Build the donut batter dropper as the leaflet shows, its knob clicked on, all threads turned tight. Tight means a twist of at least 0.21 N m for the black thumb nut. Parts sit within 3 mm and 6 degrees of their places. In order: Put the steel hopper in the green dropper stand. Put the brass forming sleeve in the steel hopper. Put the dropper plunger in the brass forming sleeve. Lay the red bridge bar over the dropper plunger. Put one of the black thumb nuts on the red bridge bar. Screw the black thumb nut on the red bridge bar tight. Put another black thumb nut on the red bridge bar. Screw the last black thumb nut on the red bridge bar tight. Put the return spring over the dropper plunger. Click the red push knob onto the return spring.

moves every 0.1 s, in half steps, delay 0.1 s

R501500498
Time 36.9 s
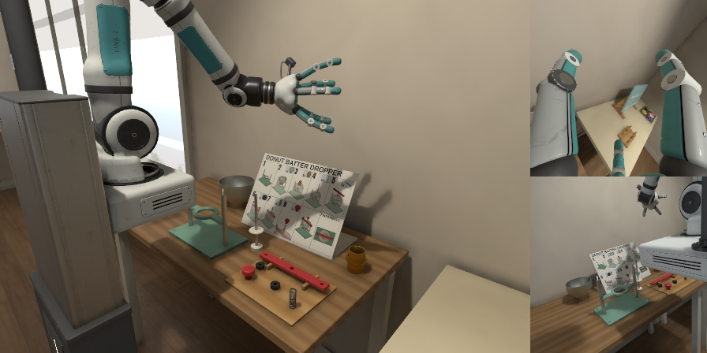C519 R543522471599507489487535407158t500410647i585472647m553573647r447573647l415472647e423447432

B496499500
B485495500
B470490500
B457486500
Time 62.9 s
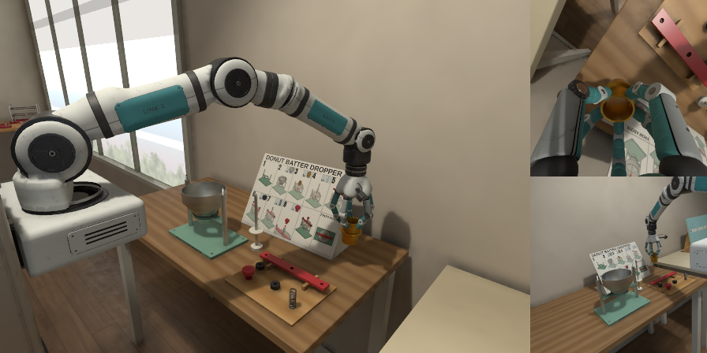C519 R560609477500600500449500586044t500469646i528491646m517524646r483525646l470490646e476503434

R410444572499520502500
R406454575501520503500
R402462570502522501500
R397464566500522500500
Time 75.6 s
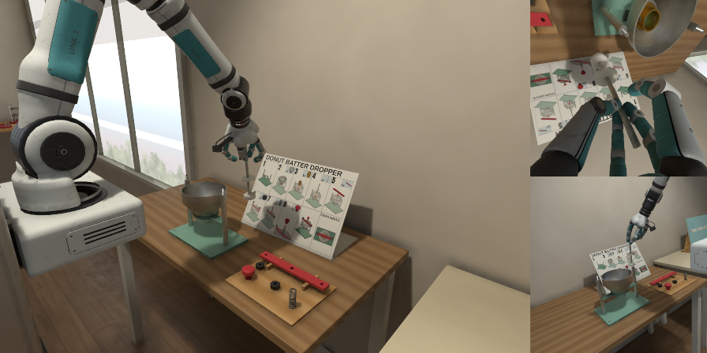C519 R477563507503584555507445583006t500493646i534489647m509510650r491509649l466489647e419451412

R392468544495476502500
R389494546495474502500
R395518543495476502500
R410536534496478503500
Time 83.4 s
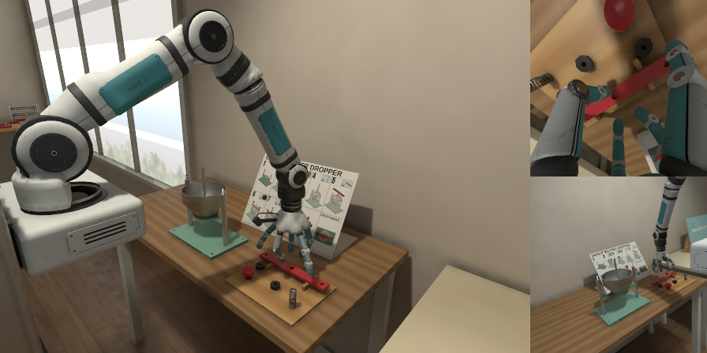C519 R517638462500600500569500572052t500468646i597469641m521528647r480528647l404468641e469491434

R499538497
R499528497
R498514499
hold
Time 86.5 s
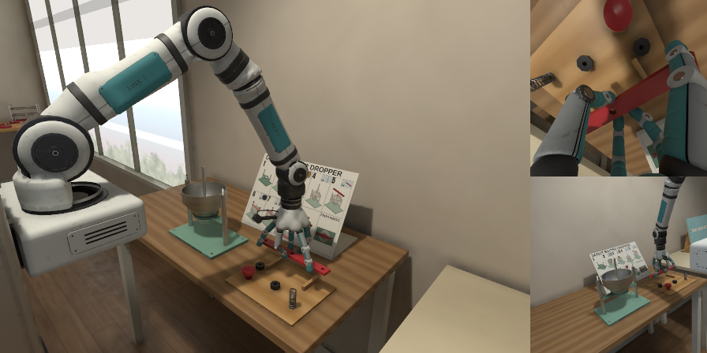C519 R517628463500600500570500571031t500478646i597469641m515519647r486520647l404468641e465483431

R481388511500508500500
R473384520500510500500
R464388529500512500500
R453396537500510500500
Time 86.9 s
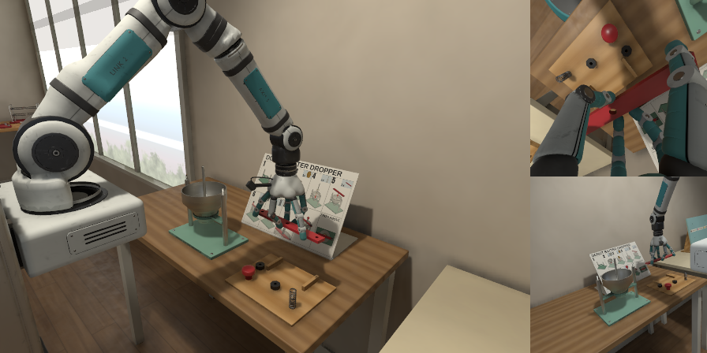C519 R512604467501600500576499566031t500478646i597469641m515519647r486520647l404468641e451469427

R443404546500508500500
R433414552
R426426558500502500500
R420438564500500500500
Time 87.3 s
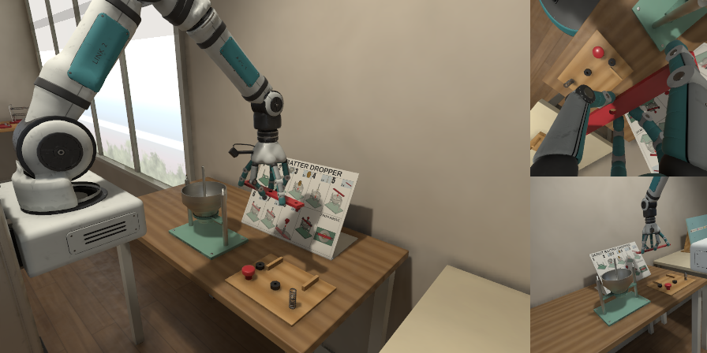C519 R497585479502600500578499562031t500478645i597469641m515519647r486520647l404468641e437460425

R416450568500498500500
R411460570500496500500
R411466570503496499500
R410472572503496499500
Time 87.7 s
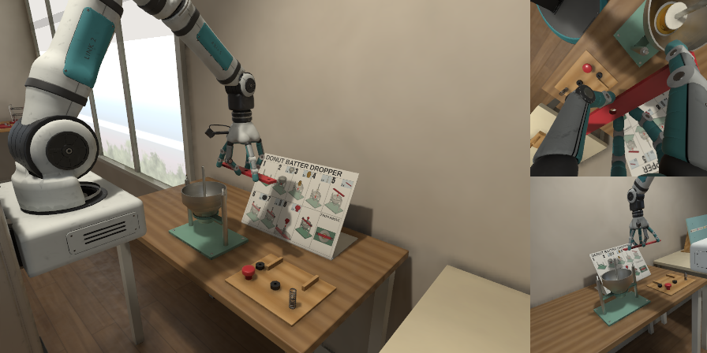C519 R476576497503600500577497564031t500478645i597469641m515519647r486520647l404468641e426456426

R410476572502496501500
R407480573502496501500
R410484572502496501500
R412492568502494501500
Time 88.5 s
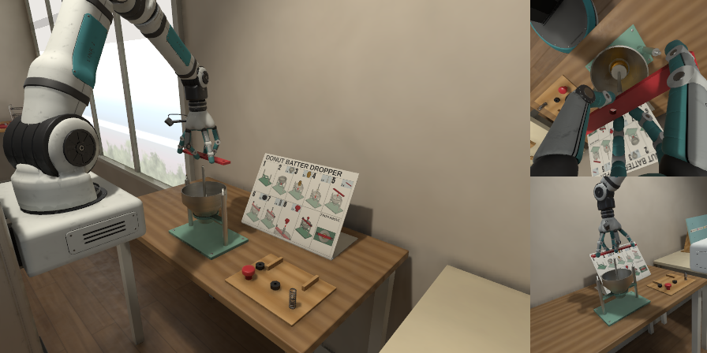C519 R444576523503600501570497571031t500478645i597469641m515519647r486520647l404468641e416460438

R492522503
R499510497
hold
hold
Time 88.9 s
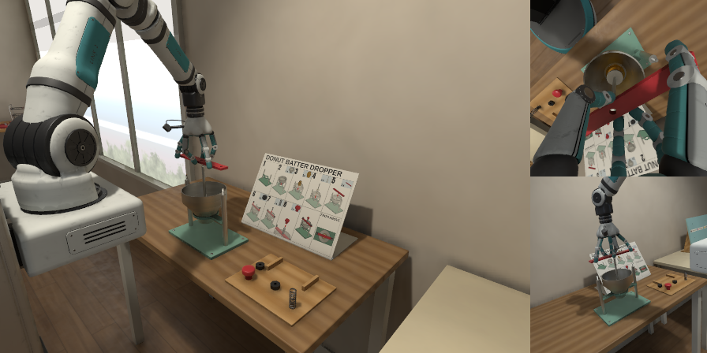C519 R442579524503600502570497571031t500478645i597469641m515519647r486520647l404468641e417461440

hold
hold
R502498496
R503498495
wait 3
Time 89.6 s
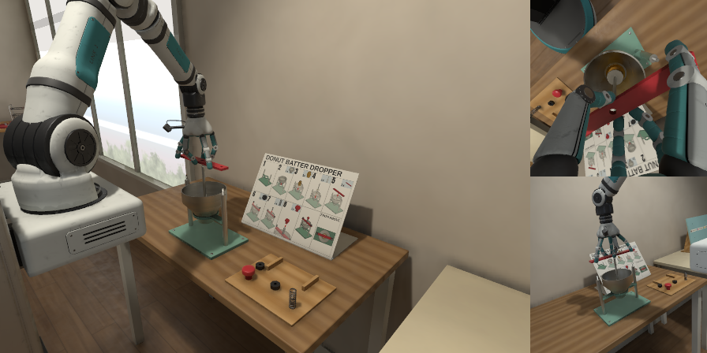C519 R443579524503600502570497571031t500478645i597469641m515519647r486520647l404468641e417461440

R500506496
R502516496501500498500
R502520496
R502518496
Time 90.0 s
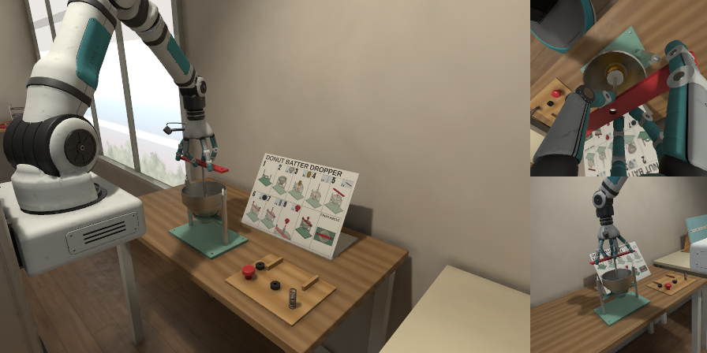C519 R443583524504600502570496571031t500478645i597469641m515519647r486520647l404468641e417462441

R500528496
R499540497
R499546497
R499544497
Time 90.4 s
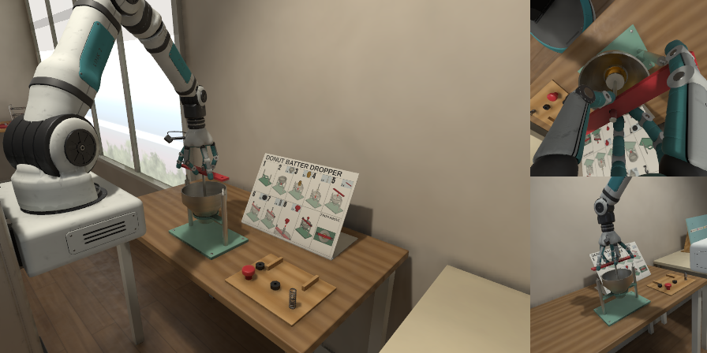C519 R443592524504600502570496571031t500478645i597469641m515519647r486520647l404468641e418465445

R500532496
R499520497
R500516496
R499518497
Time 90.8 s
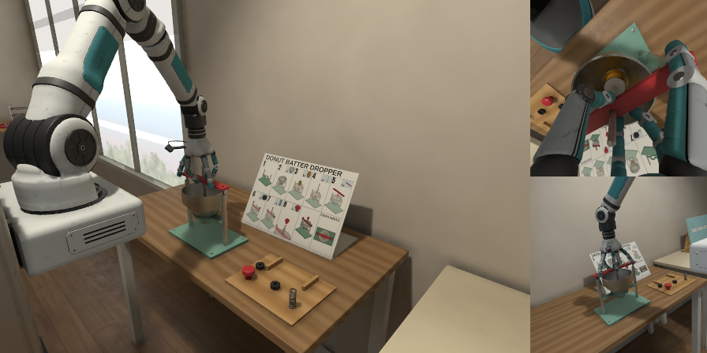C519 R443597523504600502570496571031t500478645i597469641m515519647r486520647l404468641e419467448

R501520498
R499520497
R500512496
hold
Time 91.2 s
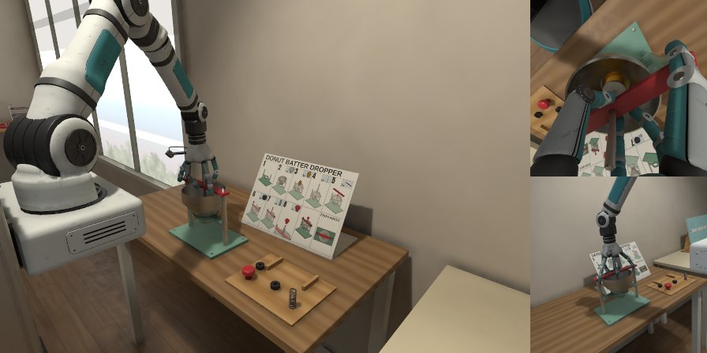C519 R443602524504600502570496571031t500478645i597469641m515519647r486520647l404468641e420469451

hold
hold
Rt500493500m503504499r497504499
Rt500491499
Rt500491499m503504499r497504499
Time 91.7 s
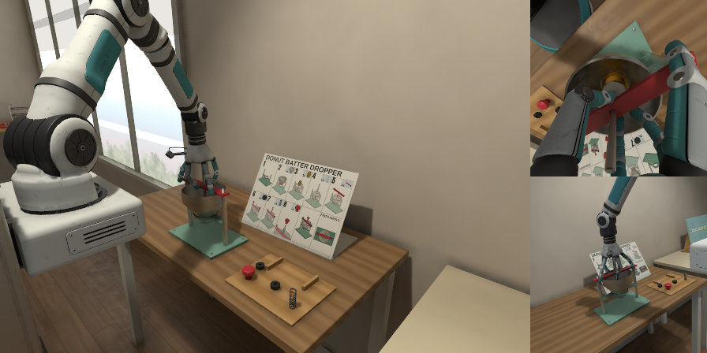C519 R443602523504600502570496571038t500473645i597469641m516522646r484522646l404468641e420469451

R501498498t500497500m504505500r496505500
Rt500501502m502503501r497504501
Rm501502501
Rr499501501
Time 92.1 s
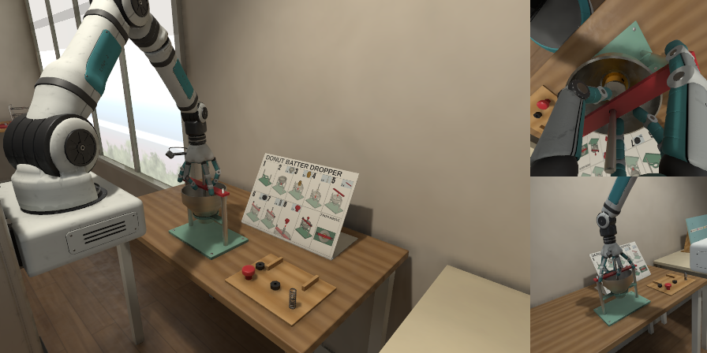C519 R443602524504600502570496571047t500471646i597469641m519526647r481527646l404468641e420469451

hold
hold
R499468497t500501500i487504506m499499500r501499500l512504506
R499438497i484505506m497497500r503496500l516505506
R500420496i483505504l517506504
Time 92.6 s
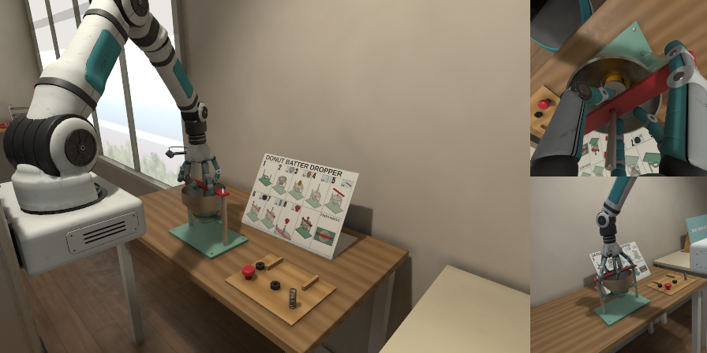C519 R443597524504600502570496571046t500472646i591471644m519526647r481526647l409470644e419466447

R500416496i487504501l514505501
R503418495i489504500l511504500
R507428490i490503500l510503500
R522454473500502500500i490503500l510503500
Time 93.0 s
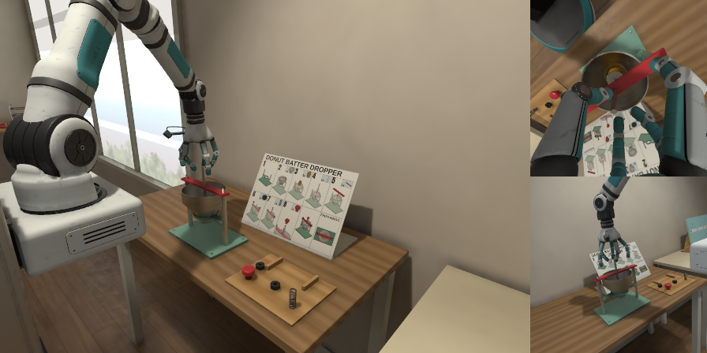C519 R443578523504600502570496571041t500472646i571477647m516523647r483523647l429477646e417460439

R537482451i489503500l510503500
R553512430498494499500i489504500l511504500
R564530418497484501500i489504500l511504500
R568542413497476501500i489504500l511504500
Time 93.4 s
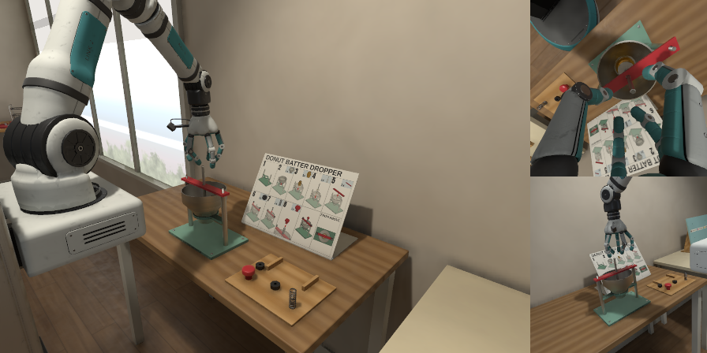C519 R452579511504600502568496573040t500472646i560480647m516523647r483523647l440480646e420457432

R569548411498470499500i489504500l511503500
R567550412498468499500i489504500l511503500
R566552414497468501500i489504500l511504500
R566554414497470501500i489503500l511504500
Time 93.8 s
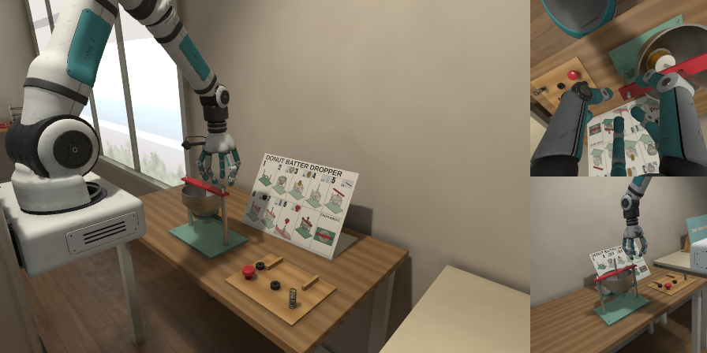C519 R469591490502600501547498588040t500472647i545486647m516523647r483523647l455485646e427458429

R566556414497470501500i489503500l511504500
R566558414498470499500i489503500l511504500
R565558416498470499500i489504500l511503500
R564560418498470499500t500503499i498501499m498497499r502497499l502500499
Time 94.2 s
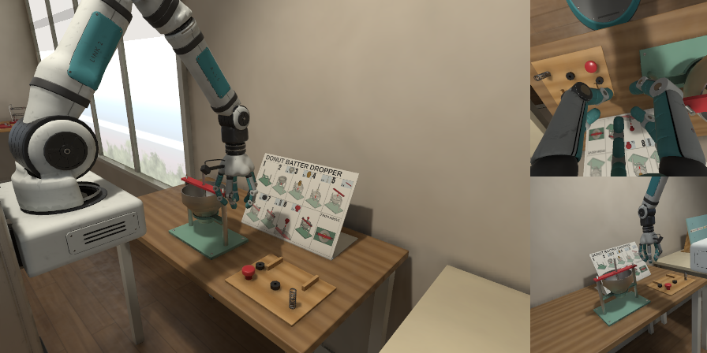C519 R484604472501600500526499597040t500472647i532489647m516523647r483523647l467490647e438461428

R564562418500470500500t500509496i490503495m492489494r508489494l509503495
R563566419499470502500t500499500i498501500m501500500r499500500l502501500
R560568422500472500500i498501501m503503501r498503501
R553568430500478500500r496506503l500500503
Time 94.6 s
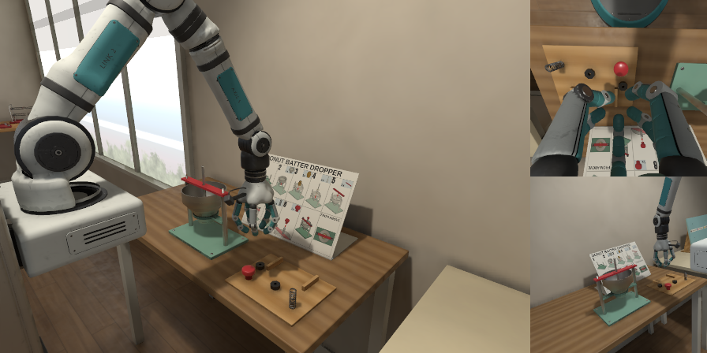C519 R498619455500600501504499600035t500474646i528491646m515520645r485520645l472491646e453469426

R544564441498486499500t500501500i499500500m499499500r501499500l501500500
R532556457t500509496i489503495m492490495r507490495l511503495
R520544472t500499501i499500501m501501501r499501501l502500500
R510530485m503504502r497504502
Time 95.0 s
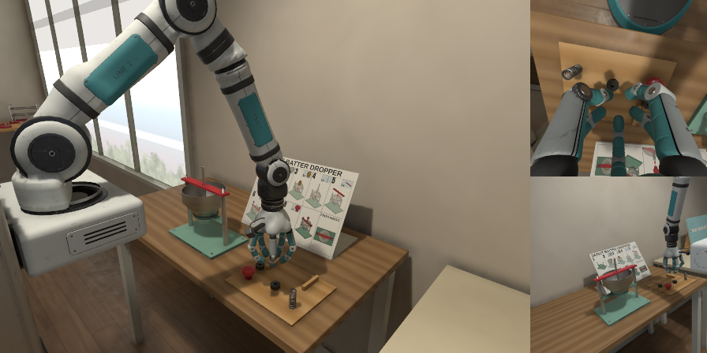C519 R505631446499600500498500600027t500477644i523492644m512517644r488517644l477492644e464478425

R503520495
Rl498500501
hold
hold
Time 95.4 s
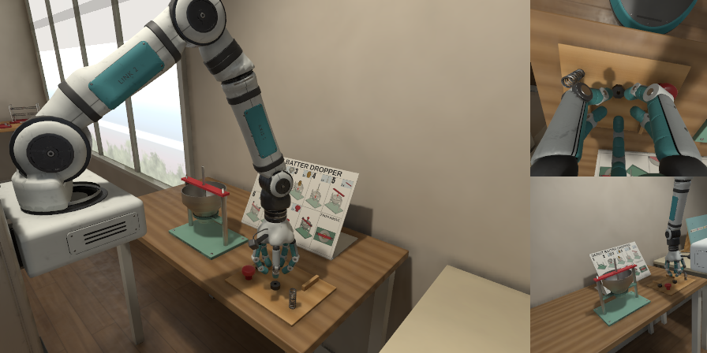C519 R506634445500600500498500600040t500472647i527491647m516522647r484522647l474492646e465480425

R499498497
hold
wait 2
R497500501
hold
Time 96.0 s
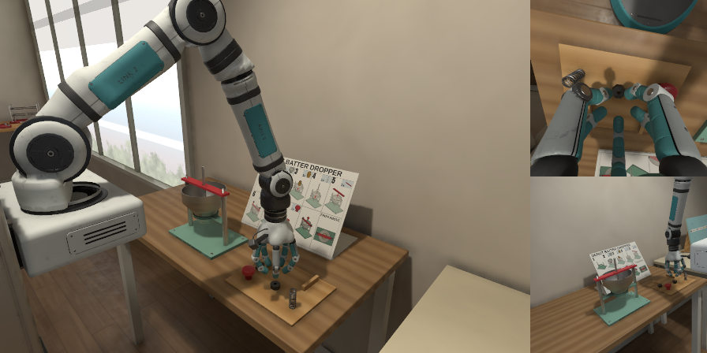C519 R506634445500600500498500600040t500472647i527491647m516522647r484522647l474492646e465480425

hold
hold
R500518500
R500540500
R498548499
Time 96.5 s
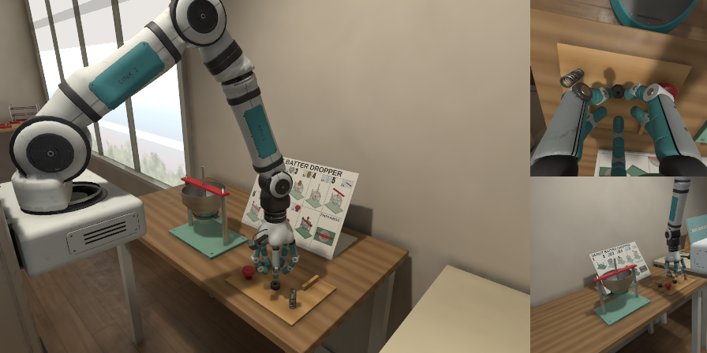C519 R506637445500600500498500600040t500472647i527491647m516522647r484522647l474492646e468484426

R498546499
R498538499
R498528499
R498514499
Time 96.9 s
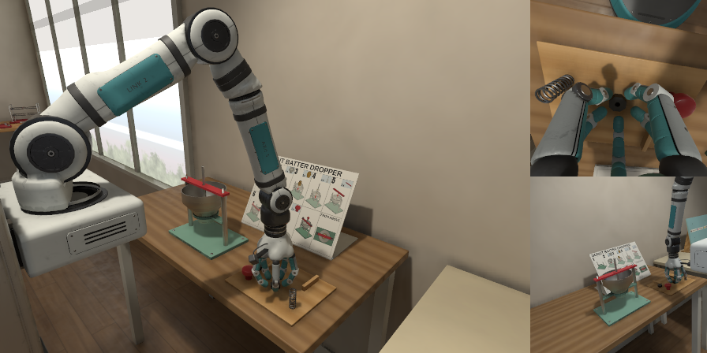C519 R505647445500600500498500600040t500472647i527491647m516522647r484522647l474492646e472490428

hold
hold
Rt500503500i498501500m499499500r501498500l501500500
Rt500506500i494502500m497496500r503496500l504501500
Rt500506500r503495500
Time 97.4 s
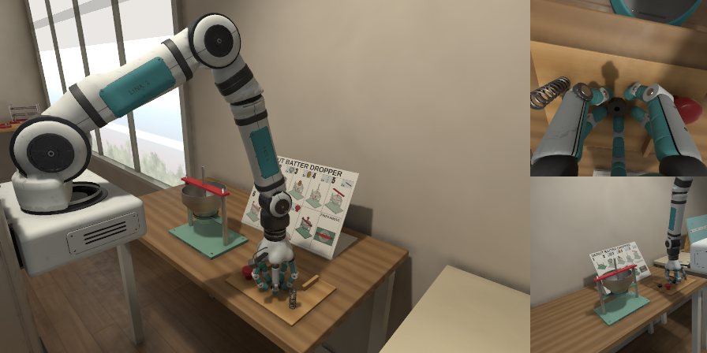C519 R505648445500600500498500600034t500476647i524492647m515520647r485520647l476492647e472491429

Rt500506500i494502500m497496500r504495500l505502500
Rt500506500i494502500m497496500r504495500l505502500
Rt500506500i494502500m497496500r504495500l505502500
Rt500501499i499500499m497495500r501499499l501500500
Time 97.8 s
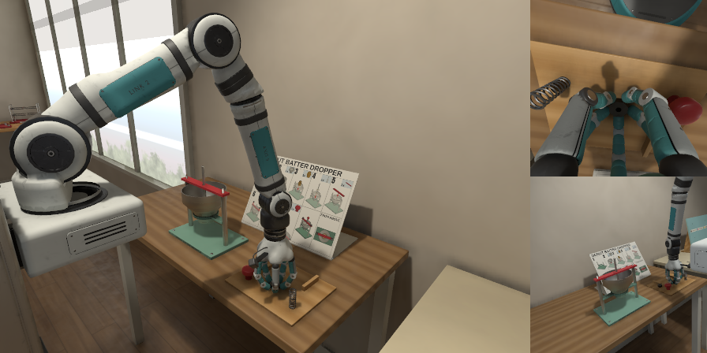C519 R506648445500600500498500600025t500480648i519494648m513517648r488517648l479494647e472491429

Rt500506497i492502496m496495497r505493496l507502497
Rt500513492i482505489m490487490r511484489l517505490
Rt500520489i474508483m485480484r516477483l525508484
R499494497t500521488i473509482m484479483r517476482l526508483
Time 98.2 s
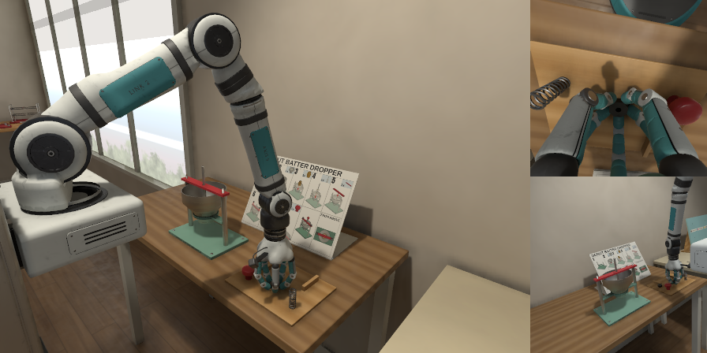C519 R505648445500600500498500600022t500482647i518495646m512515646r488516647l480494646e472491429

R499474497r517477482
R498454499i473507483
R500446500
R500454500
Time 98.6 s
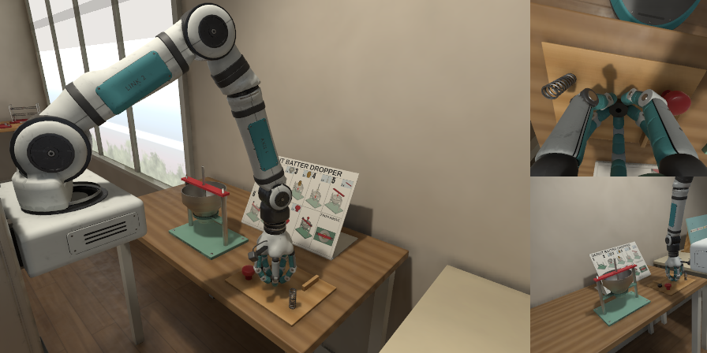C519 R506639445500600500498500600022t500482647i518495646m512515646r488516647l481494646e468484427

R499472497
hold
hold
hold
R497464501502498501500
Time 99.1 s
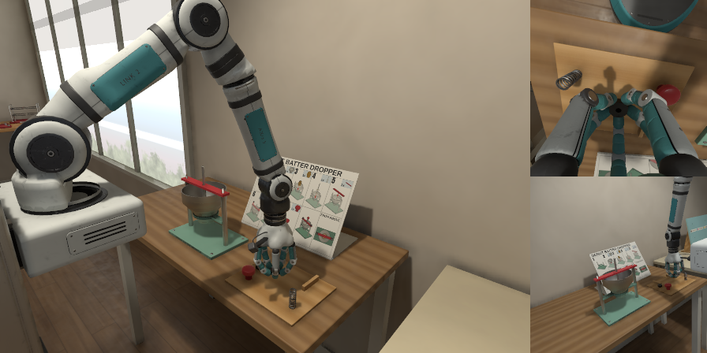C519 R506637445500600500498500600022t500482647i518495646m512515646r488516647l481494646e467482426

R496426505502494501500
R489400510500484500500
R480390519500472500500
R471386533500458500500i473506483
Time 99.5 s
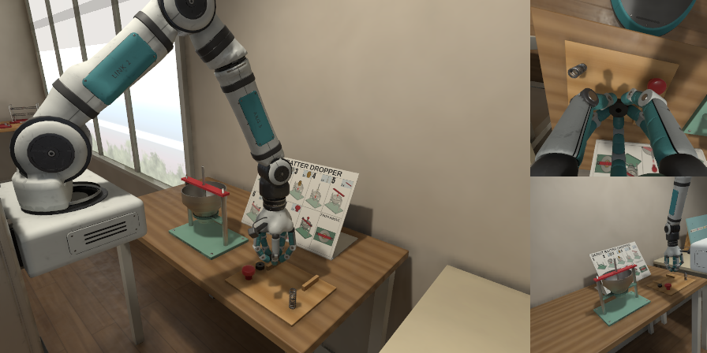C519 R504621447500600500489500599022t500482647i518495646m512515646r488516647l481494646e455469422

R463392544500446500500
R454404553500438500500
R446414563500432500500
R438424570499428502500
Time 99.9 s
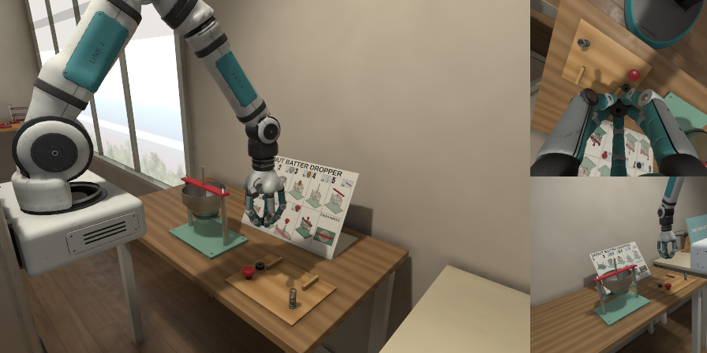C519 R493596459501600500443500582022t500482647i518495647m512515646r488516647l481494646e437458419

R434434577499426502500i473505483m483480483
R432446582502424501500
R428454585502424501500
R425462586501424503500
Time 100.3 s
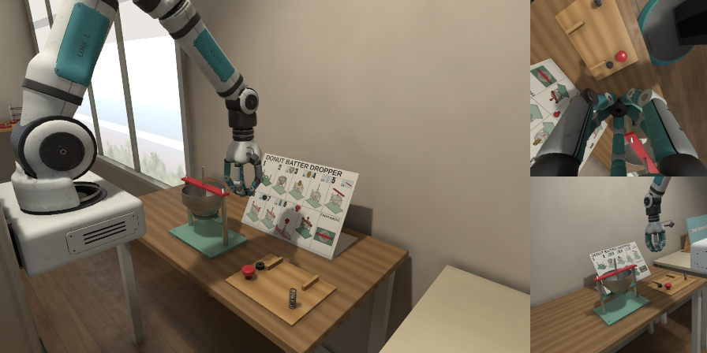C519 R478583478501600500408501538022t500482647i518495646m511515646r488516647l481494646e426454420

R424468588501424503500
R424474590502424501500
R424478590502426501500
R424482590502426501500
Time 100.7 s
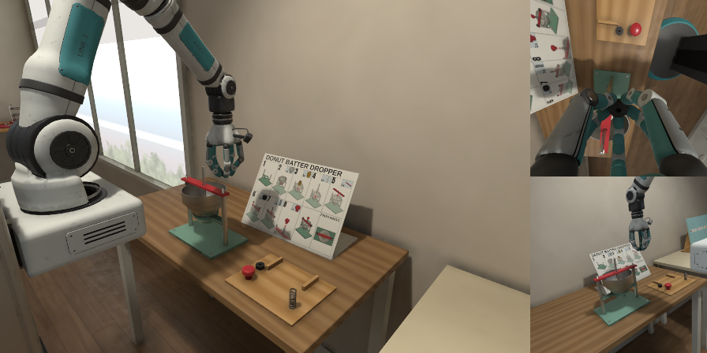C519 R461578498500600500402500481022t500482647i518495646m511515646r488516647l481494646e421455426

R422486589502426501500
R423490592502428501500
R424494590502430501500
R424502590502434501500
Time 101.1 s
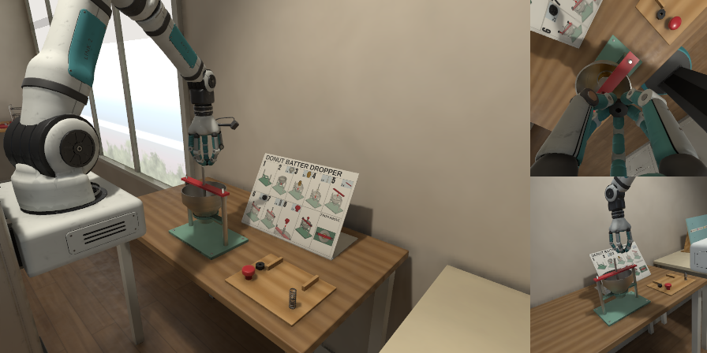C519 R446576516500600500422500437022t500482647i518495646m511515646r488516647l481494646e417459436

R423510587502438501500
R429526583502450501500
R439538573502462501500
R456550550502474501500i473505483m483481483r518477481l526508483
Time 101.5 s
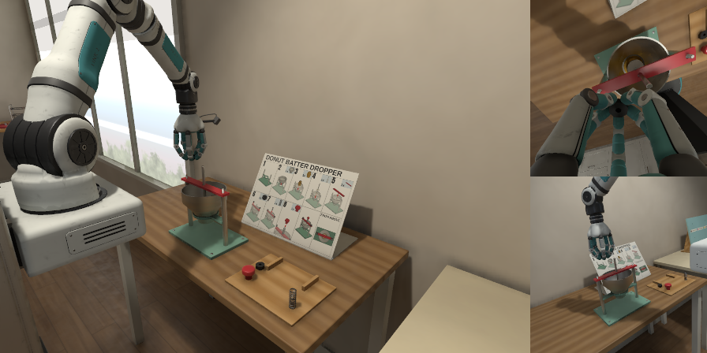C519 R430580535500600500455500411022t500482647i518495646m511515646r488516647l481494646e413467450

R475552528502486501500
R491542509
R497528501502500501500
R500514496
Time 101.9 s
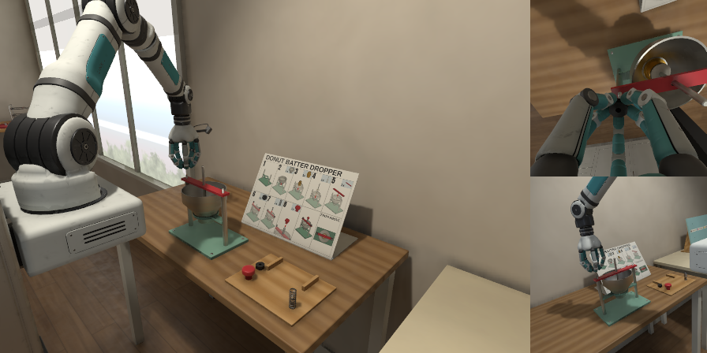C519 R425591541500600500464500407022t500482647i518494647m511515646r488516647l481494646e413473456

hold
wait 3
Ri473504483m482482484
hold
hold
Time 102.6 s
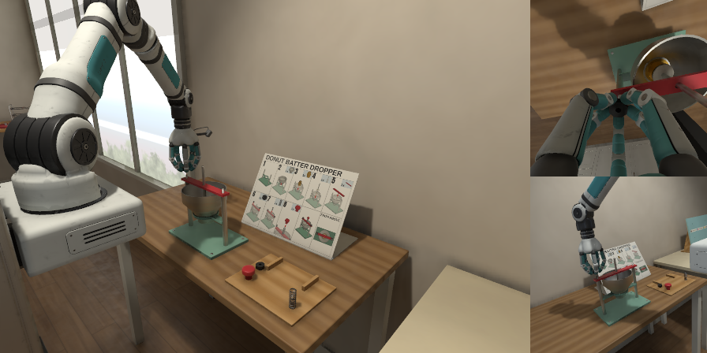C519 R425591541500600500464500407022t500482647i518494646m511515646r488516647l480494646e413473456

R501506494
R503516490
R502518492
R502514496
R499514497
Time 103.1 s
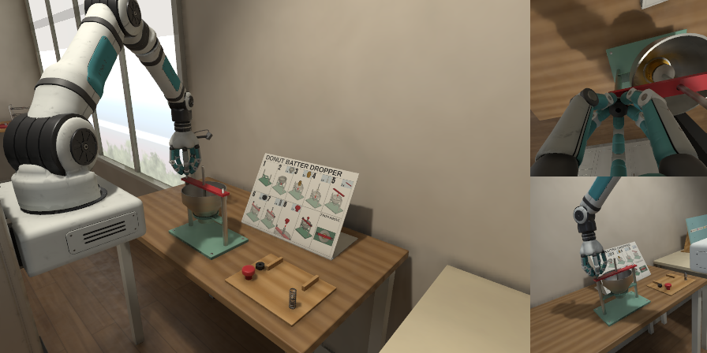C519 R425595540500600500464500407022t500482647i518494646m511515646r488516647l480494646e413474457

R500512496
R500506496
hold
hold
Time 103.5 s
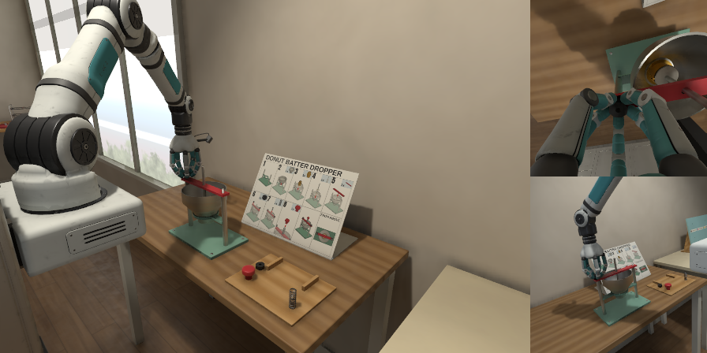C519 R425597541500600501464500407022t500482647i518494646m511515646r488516647l480494646e413474458

R500498496500542500500
R500498496500586500500
R498498495499602502500
R498498495499604502500
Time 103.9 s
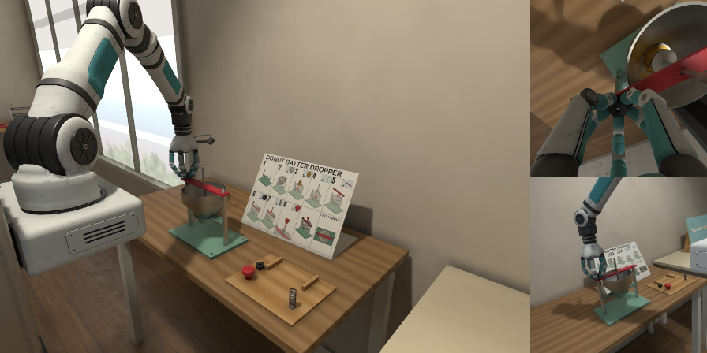C519 R425597540499600501417500444022t500482647i518494646m511515646r489516647l480494646e413474458

R498498495500604500500
R497498496500604500500
R497498496499604502500
R497498496499604502500
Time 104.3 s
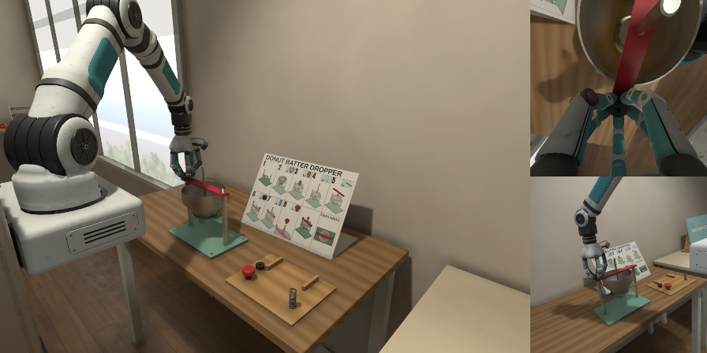C519 R425597540500600501402500519022t500482647i518494646m511515646r488516647l480494646e413474458

R496498498499604502500t499520488i474505484l527507483
R496498498499604502500
R496498498499604502500
R496498498500604500500
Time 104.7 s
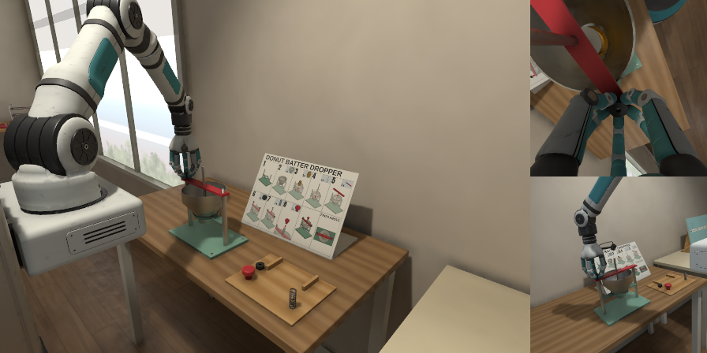C519 R425597540500600500444500583022t500482647i518494647m511515646r488516647l481493646e413474458

R496498500500604500500
R497498501499604502500
R497498501501604503500
R497498501502604501500
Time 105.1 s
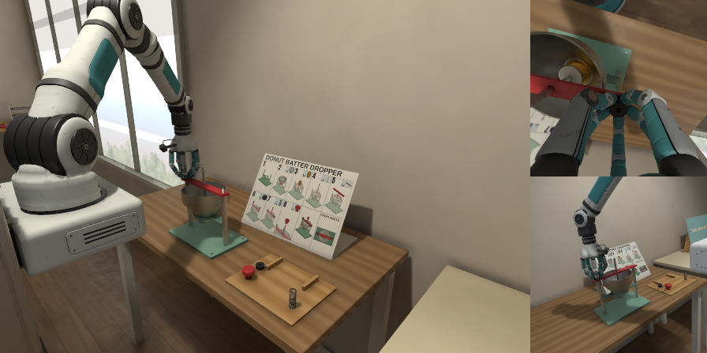C519 R425597541500600500510500600022t500482647i518494647m511515646r488516647l481493646e413475458

R497498501502604501500
R499498502500604500500
R499498502500604500500
R499498502502602501500t499520488i474504484m483482485r517477482l526509482
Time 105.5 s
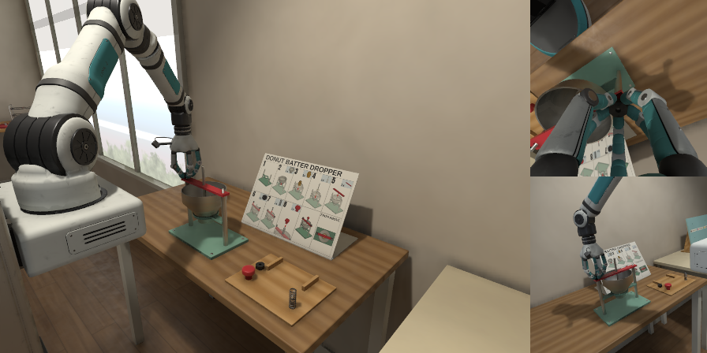C519 R425597541500600499577500563022t500482647i518494646m511515646r488516647l481493646e413475459

R500498500502602501500
R502496501502604501500
R502496501502604501500
R503496499502604501500
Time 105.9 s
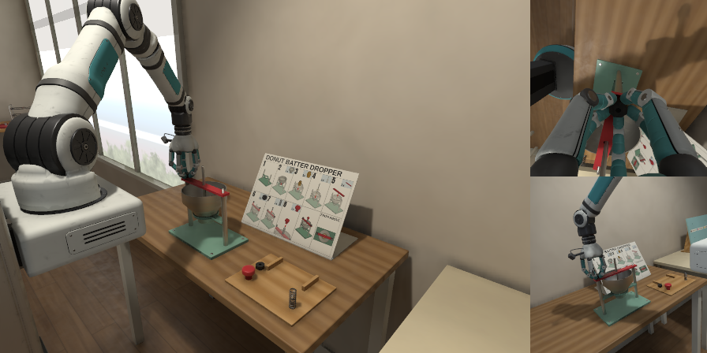C519 R425597541499600500600500491022t500482647i518494647m511515646r488516647l480494646e413475459

R503496499500604500500
R503496499500604500500
R501496498501604498500
R502496496501604498500
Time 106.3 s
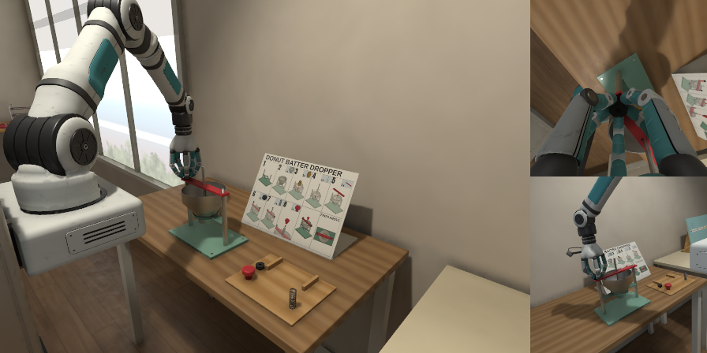C519 R425597541500600500564500423022t500482647i518494647m511515646r488516647l481494646e413475458

R502496496502604501500
R502496496502596501500
R502496496500560500500
R502496496500522500500
